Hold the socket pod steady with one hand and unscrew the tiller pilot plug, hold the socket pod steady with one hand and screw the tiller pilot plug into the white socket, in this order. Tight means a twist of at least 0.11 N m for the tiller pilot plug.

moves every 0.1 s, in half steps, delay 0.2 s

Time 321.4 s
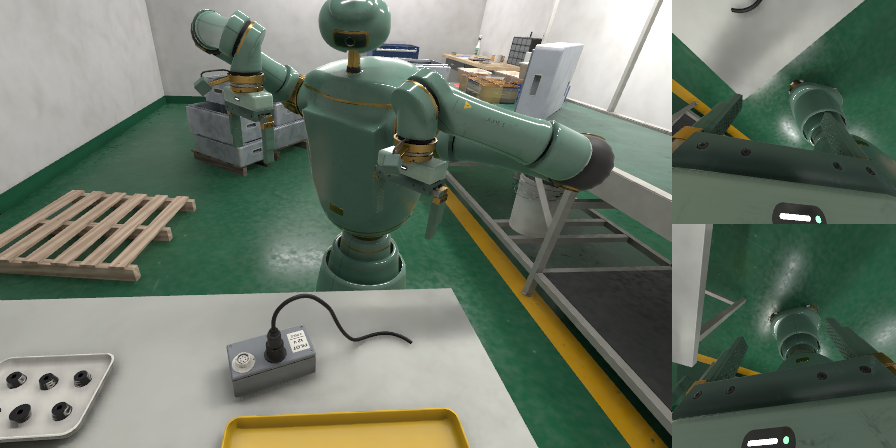C531 R453569428500600500432500573110e419515492 L530585386502600502431500573110e598551383

R500536500e486538493 L492548491505500495500e487538488
R500536502e486538493 L492546493e487540488
R502538502e484540493 L492550493503500497500e487542486
R502538502e486540491 L492552493505500495500e485542487
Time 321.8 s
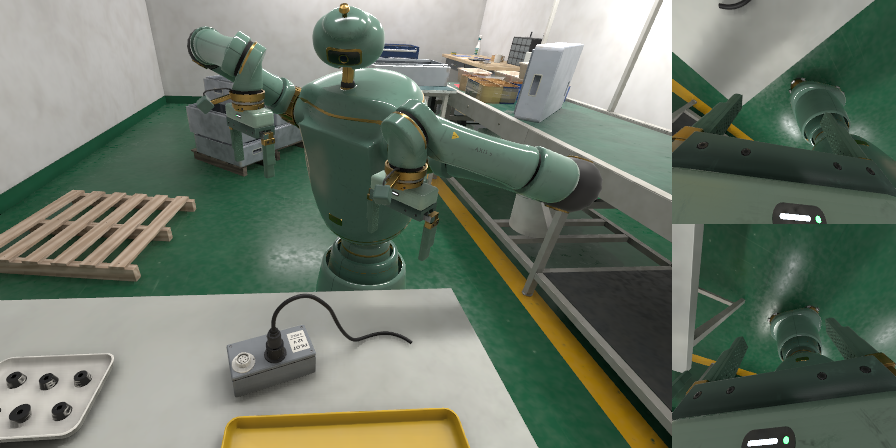C531 R453577428500600500432500573110e416524490 L528596384505600505431500573110e595560380

R500536502e486538493 L492550491505500495500e485542487
R501532504e486538493 L492546493503500495500e485544487
R503526503e486538493 L493540495e485544487
R502518502e490528494 L495528497502500498500e490534490
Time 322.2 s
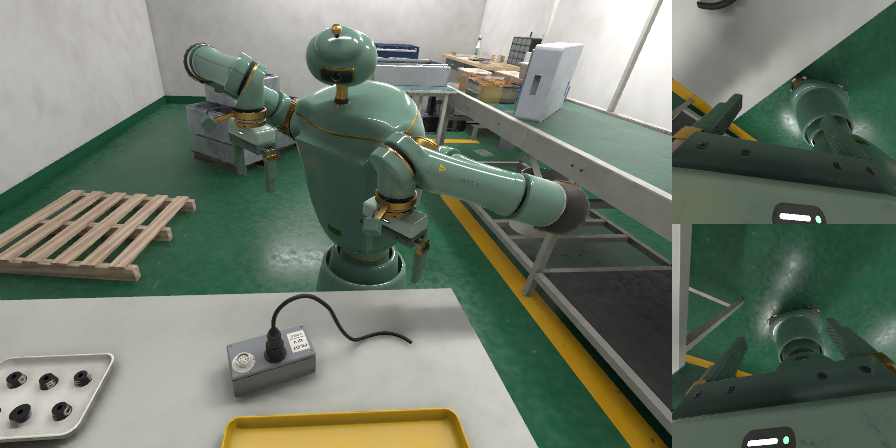C531 R453586428500600500432500573110e412533488 L526608382509599508431500573110e592570377

R502510502498500500500e495514497 L498516498
R503502503
hold
hold
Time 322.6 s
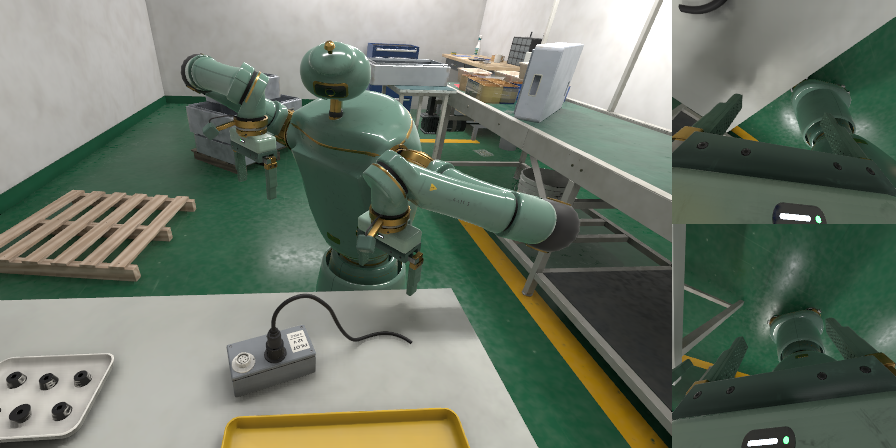C531 R453588429500600499432501573110e411536488 L526612382510599509431500573110e590574376

hold
hold
R505500487495494503494 L494492493500504502500
R510502469489488504481 L484482483500506502494
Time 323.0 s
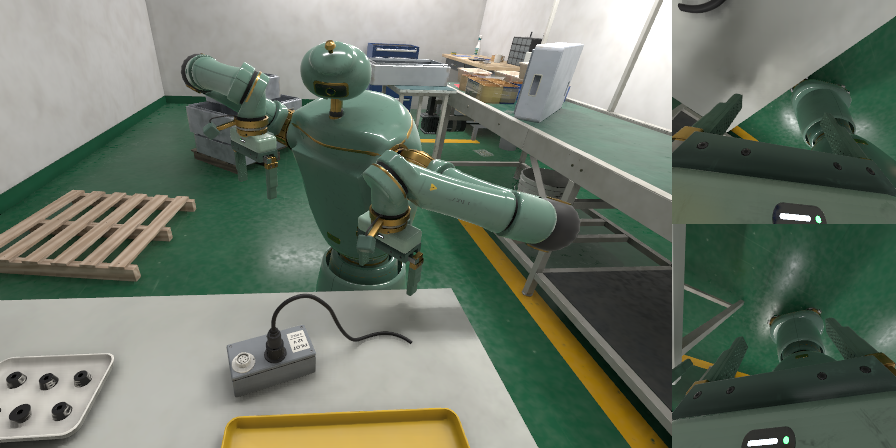C531 R453588429500600499432501573110e411536488 L526612382510599509431500573110e590574376

R512502452480484504500 L474474473498510502500
R516504441475478505487 L466466466497512503497e469462488
R519504437473476506500 L464462465497514503500e469460488
R523502434471476506486 L463462463497514505496e469464490
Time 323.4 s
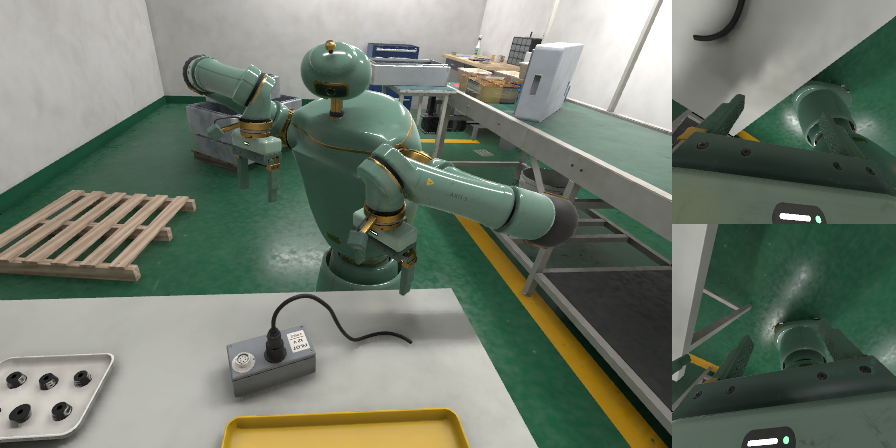C531 R455589420497599488425506565079e413537485 L521607377509599508436499577100e587571374

R520502432471476506500 L463464463499514504500
R521502434471476506487 L463464463497514505496
R521502434471476506500 L463464463497512505500
R523502434471476506487 L465464462497512505496
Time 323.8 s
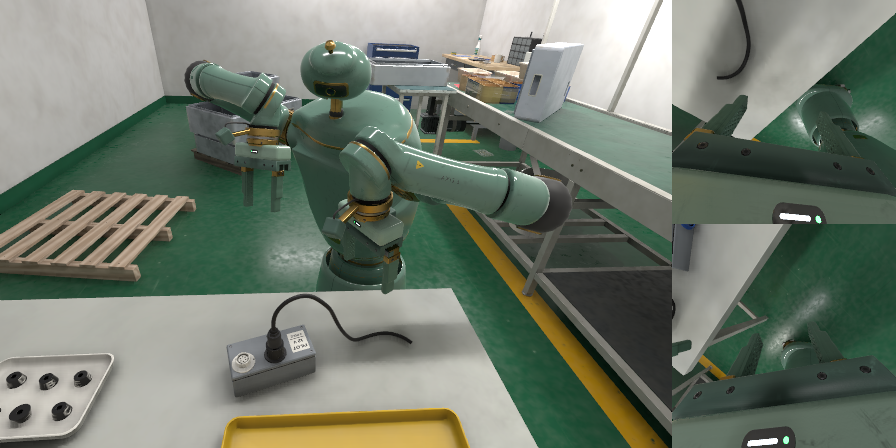C531 R461590404497594465412514546051e416540479 L512598367506600506446499584092e578561371

R523504434471476506500 L466464464497514503500e469470497
R523504436471476506493 L466466466497514503496e467472497
R521502436471476506500 L467468468497514505500e469480497
R523504436471476506493 L469472468497514505496
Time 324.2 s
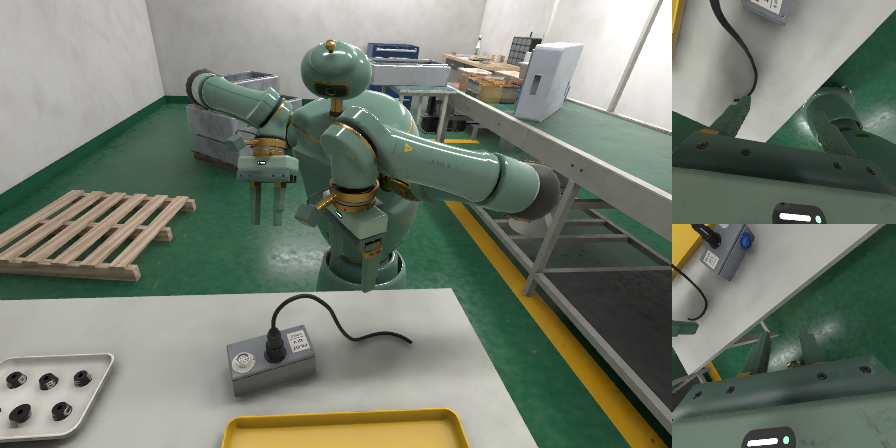C531 R466590389501584446405517525031e418545474 L504590359504600504454499589084e570555370

R523506436471476506500 L469472468495512505500
R523506438471474506493 L471474469497512505496
R523504438471474506500 L469474470497514503500
R525504435471476506493 L464474465497514503495
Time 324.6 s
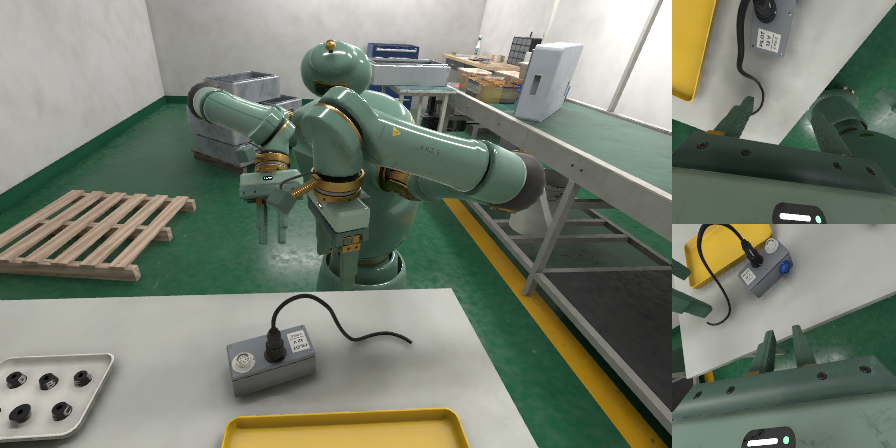C531 R471592375509571430401515504017e419552469 L497584351501600502464499593076e562552369

R523506438471476506500 L453472455498516502500
R524506440471476506497 L445474444498516502495
R524506440471476506500 L445484446498516500500
R524506440471478506495 L455494454498516500500
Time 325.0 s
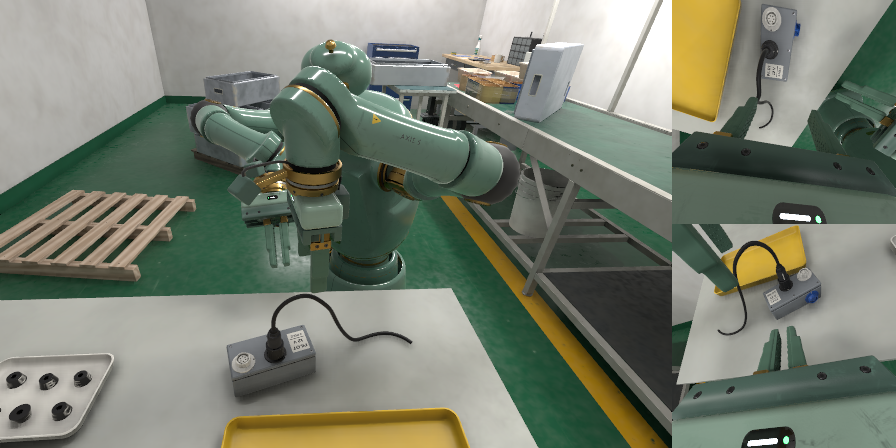C531 R476593361519556419402509482004e422561463 L487579341500600501475499597066e549548368

R520504453477482505500 L466498464498512500500
R514502468482486504500 L476500476498508500500
R507500484 L488498490
R503498495496498499500 L497498497498502500497
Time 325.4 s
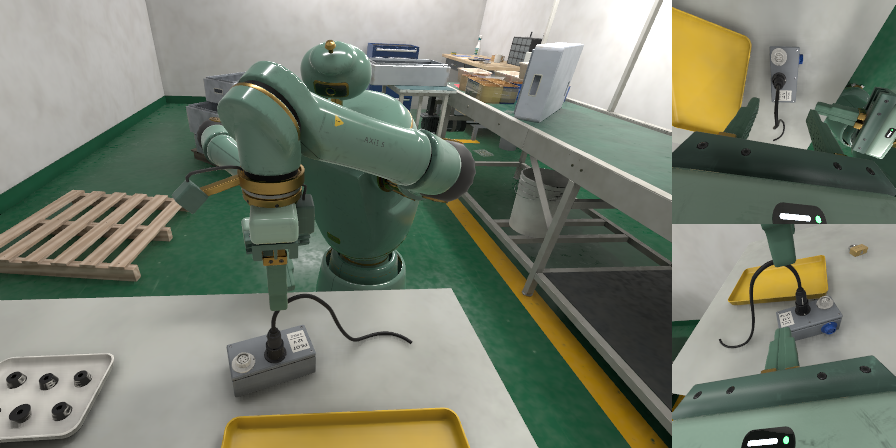C531 R480595350529543414405500468000e426570459 L479578332500600502485499599066e535549369

hold
hold
hold
hold
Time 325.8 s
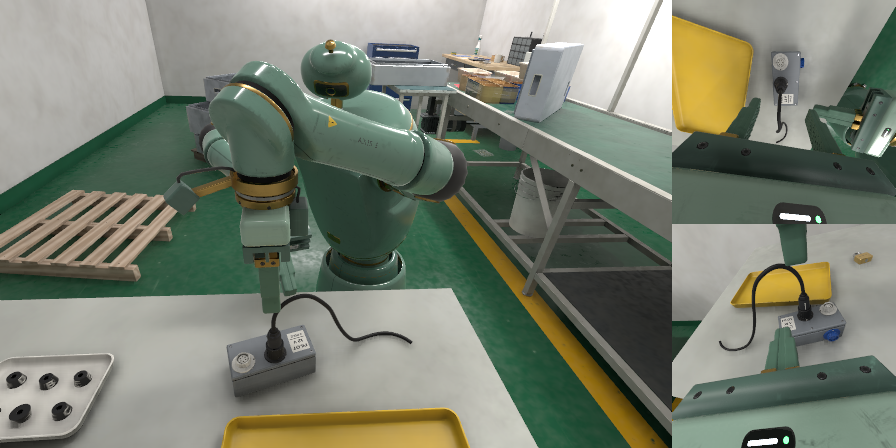C531 R481595349530541414406500467000e426571459 L478578332500600501486499599063e534549369

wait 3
R502498502 L503496503
hold
hold
R500498502
hold
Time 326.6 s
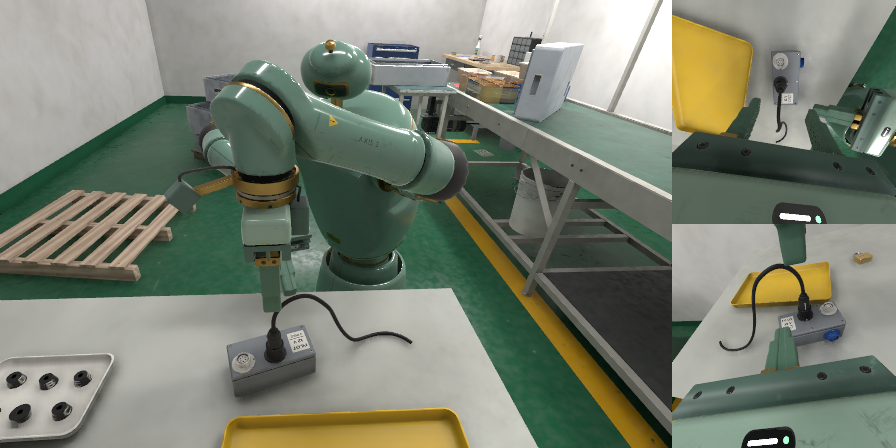C531 R481595349530541414406500467000e426571459 L479578332500600501486499599063e535549369

R502500500 L500498500498500500497
R507506484 L500502498498506500497
R512516469 L502506498500512500500
R516520462 L501510496500514500500
R515518464 L501512496500514500495
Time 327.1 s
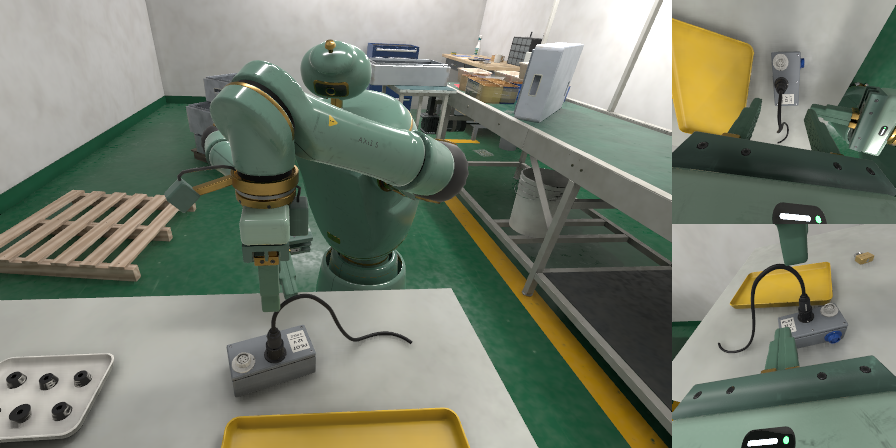C531 R482597346530541414406500467000e430572456 L479579331500600500490500600060e535550368

R511520475 L502516498500512500500
R507522484 L502522498500510500495
R503520493 L500528498500510500500
R502514500 L500534500500510502495
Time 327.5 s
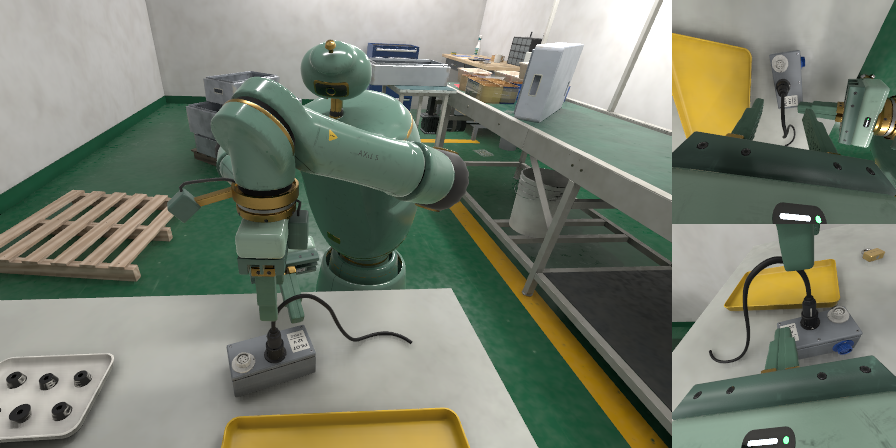C531 R484601340530541414406500467000e437575453 L479582331500600500499500600050e535552367

R502508502 L500538502500508500500
R502508502 L502536502500508500500
R500510502 L500522502
R500512500
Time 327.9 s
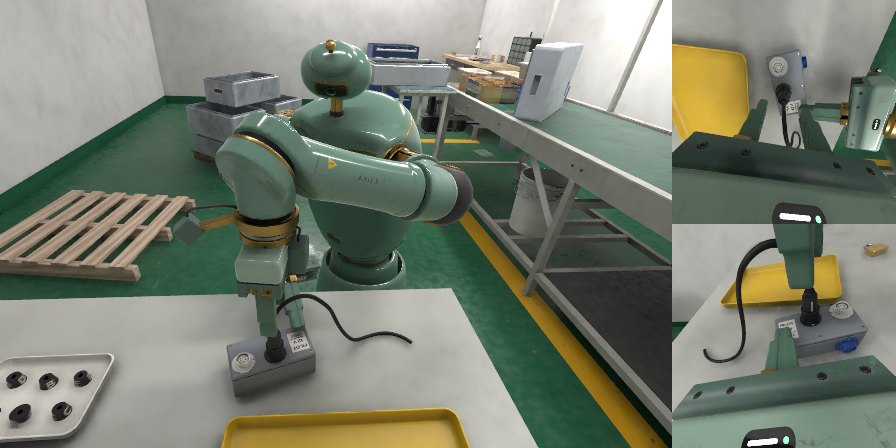C531 R485604339530540414406500467000e438578453 L479591330500600500507500600045e538558365

R500512500
hold
hold
hold
hold
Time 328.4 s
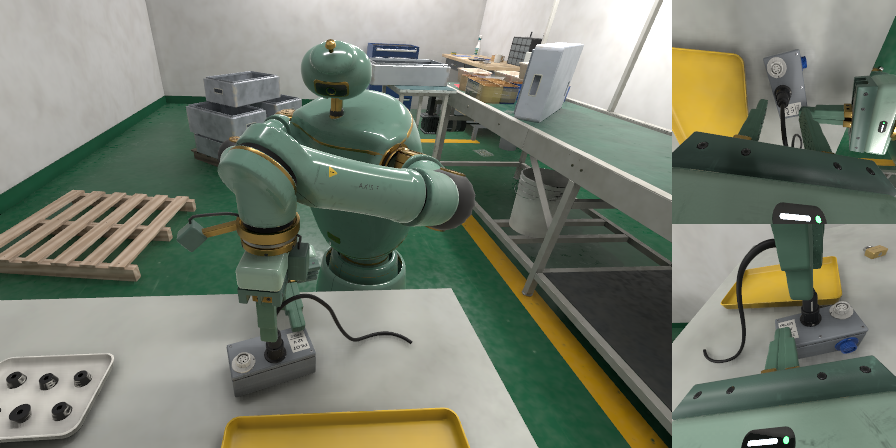C531 R485604339530539413406500467000e438578453 L479592331500600500507500600045e538559365

L500500498
hold
L500502498
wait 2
L500520498500516500493
L500540498500532500487
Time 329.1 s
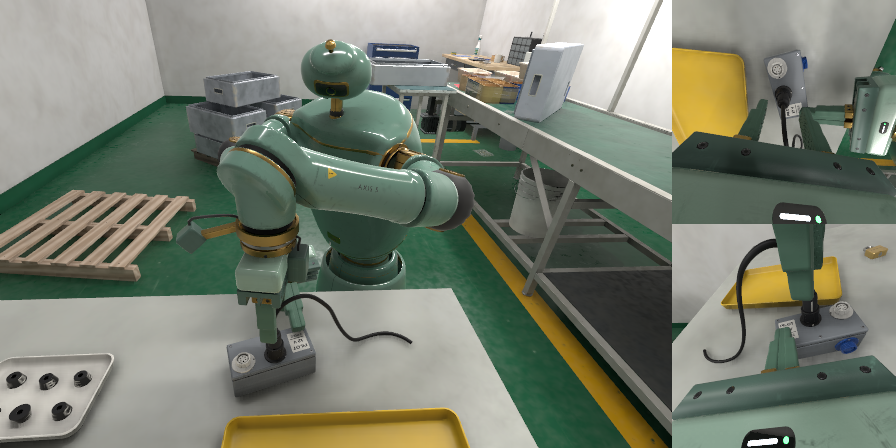C531 R485604339530539413406500467000e438578453 L479592330500600500507500600045e538559365

L500546498500538500500
L500540498500538500500
L500530498500538500500
L500522500500542500500
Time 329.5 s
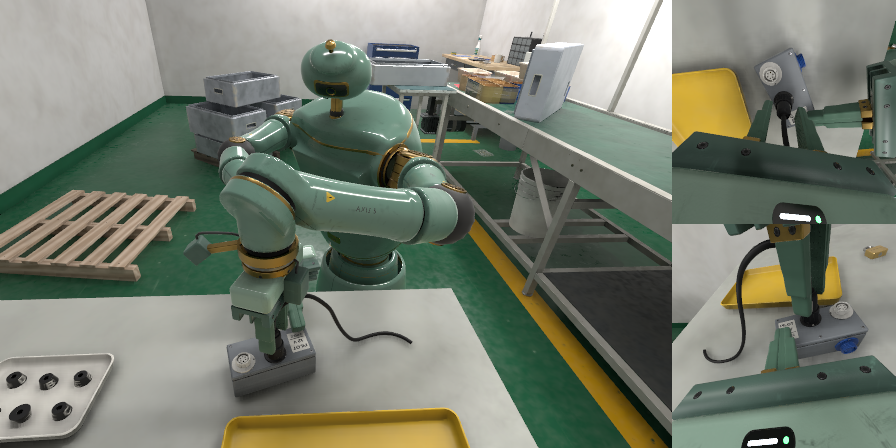C531 R485604339530539413406500467000e438578453 L479601330500600501534499594032e539566363

L500510500498564500500
L498504500498582500500
L498504498500556500500
L500502498500520500500
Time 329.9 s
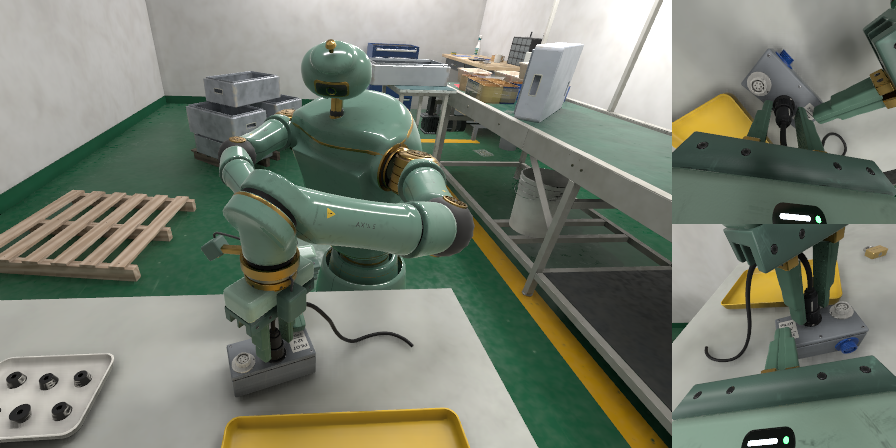C531 R485604340530539413406500467000e438578453 L479604330500600500573500568032e539570362

hold
hold
L498502500502500500492
hold
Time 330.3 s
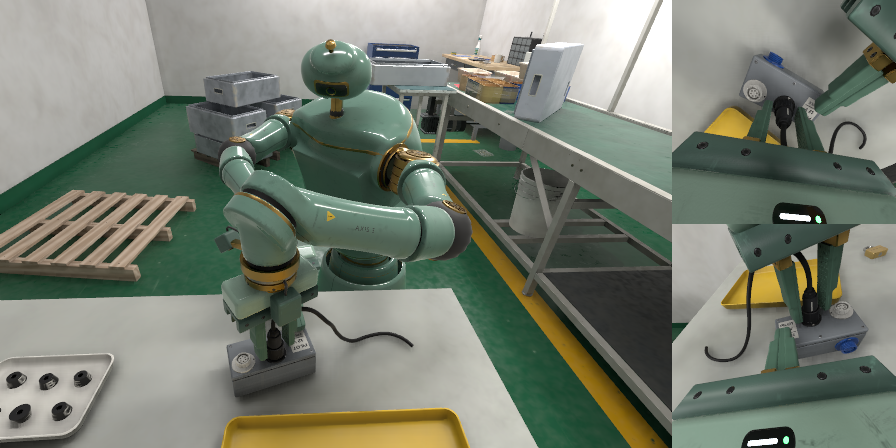C531 R485604340530539413406500467000e438578453 L479604330500600500579500561032e539571362

L500500498500500500492
hold
L500500498500492500492
L500500498500456500500
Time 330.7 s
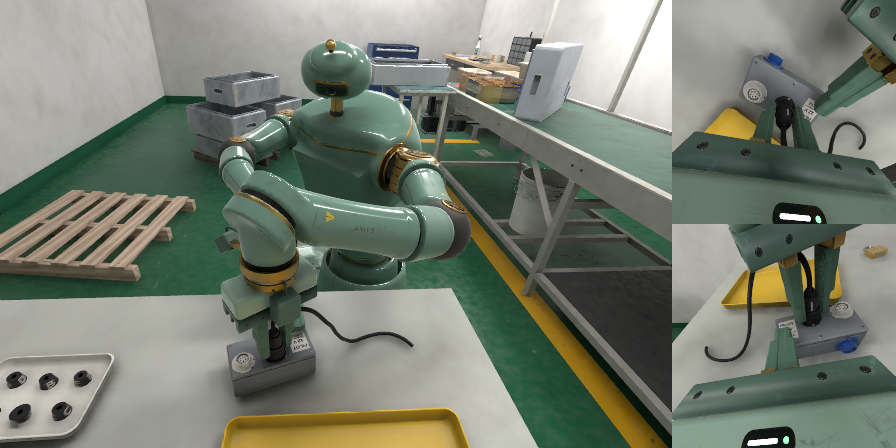C531 R485604340530539413406500467000e438578453 L478604330500600501579500561023e539571362

L500500498500418500500
L500500498502402500500
L500500500502398500500
L500500500502398500500
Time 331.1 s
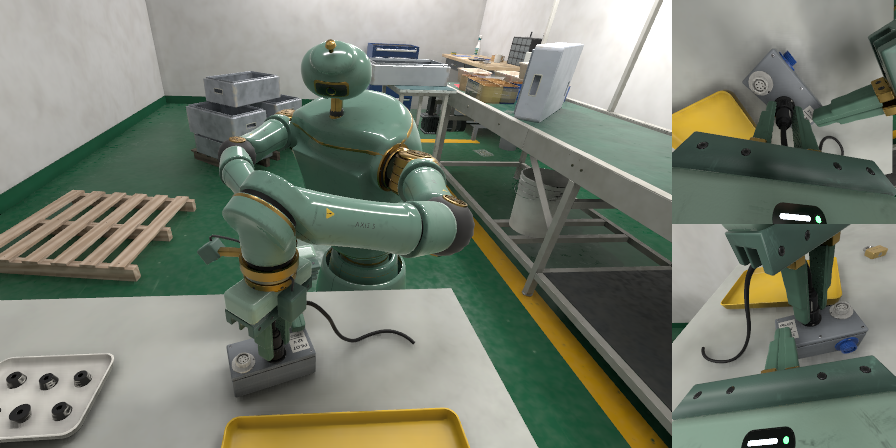C531 R485604340530539413406500467000e438578453 L478604330500600500538500592023e540568362

L500500500502400500500
L500500500502400500500
L500500500502400502500
L500500500502400502500
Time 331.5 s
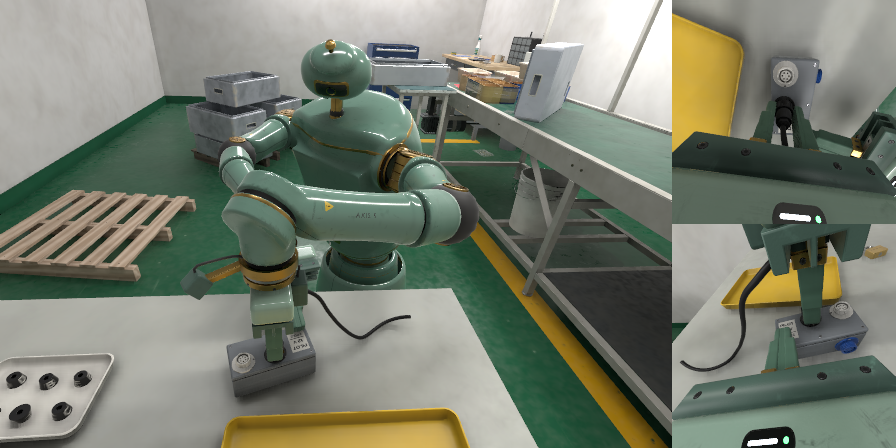C531 R485604339530539413406500467000e438578453 L478604330500600500462500592023e541563363

L500500500502400502500
L500500500502400502500
L500500500502400502500
L500500500502400502500
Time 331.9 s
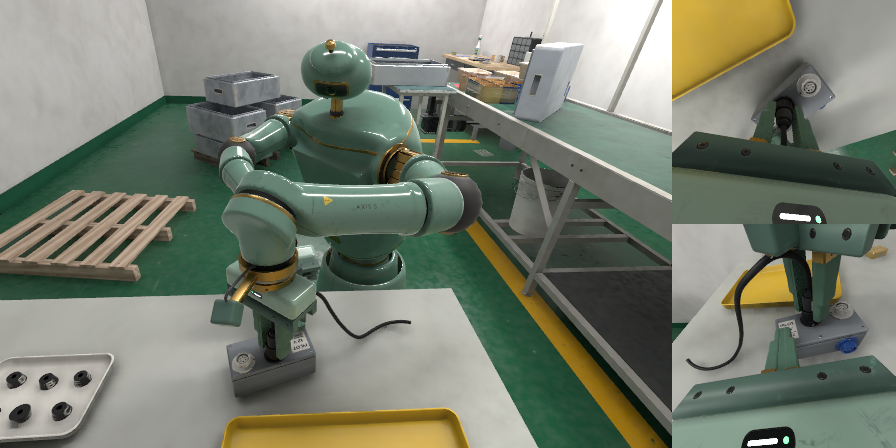C531 R485604339530539413406500467000e438578453 L478604330501600500408501539023e541559364

L500500500502406502500
L500500500500442502500
hold
hold
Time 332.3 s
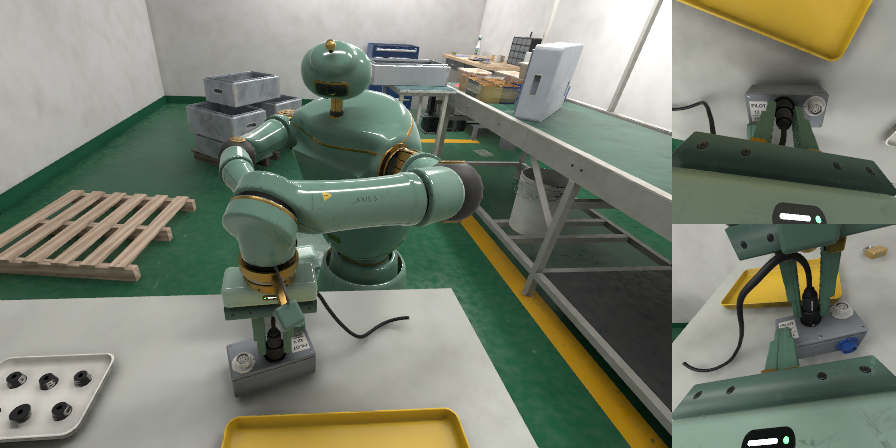C531 R485604339530539413406500467000e438578453 L479604330500600500403501477023e541555366

hold
L498500500500500502510
hold
hold
hold
